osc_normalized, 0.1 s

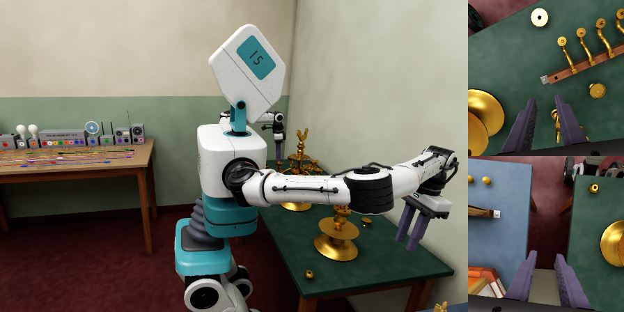R 507 -351 249, -10 1 -100, 6 100 0, 32. L 448 563 172, 8 -2 -100, 27 96 0, 32. Base. Camera -117 -894 741, 18 92 -34, 98 -19 2

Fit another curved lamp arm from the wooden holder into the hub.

[0.000, 0.000, 0.000, 0.000, 0.000, 0.000, 0.50, -0.035, 0.092, -0.069, -0.001, -0.001, 0.084, 0.50, 0.000, 0.000, 0.000]
